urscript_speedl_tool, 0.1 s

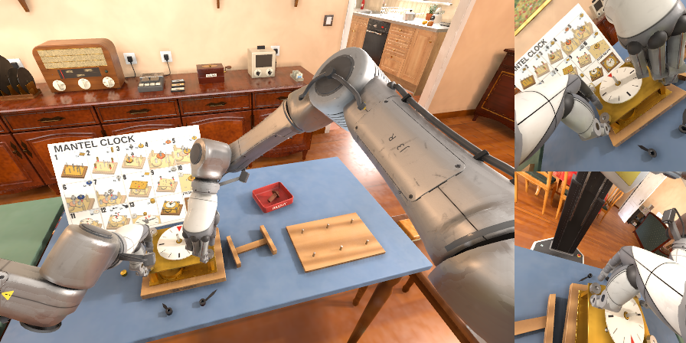R -119 532 375, -2 100 -3, -18 -3 -98, 19, tips 14 26 134, 16 76 135, 7 46 80, -11 43 71. L -259 532 341, 1 100 3, 13 3 -99, 19, tips 15 -26 134, 16 -76 135, 7 -47 79, -10 -44 71. Base. Camera 637, 0 61 79, 100 0 0

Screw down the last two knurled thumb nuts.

speedl(in_tool([0.001, -0.002, 0.030, -0.02, 0.08, -1.99]), a=5) # right
rq_move(207) # right
set_thumb([0.000, 0.000, 0.000]) # right
set_index([0.000, 0.000, 0.000]) # right
set_middle([0.000, 0.000, 0.000]) # right
set_ring([0.000, 0.000, 0.000]) # right
speedl(in_tool([0.004, 0.004, 0.026, -0.02, -0.05, -2.01]), a=5) # left
rq_move(207) # left
set_thumb([0.000, 0.000, 0.000]) # left
set_index([0.000, 0.000, 0.000]) # left
set_middle([0.000, 0.000, 0.000]) # left
set_ring([0.000, 0.000, 0.000]) # left
set_base([0.000, 0.000, 0.00])
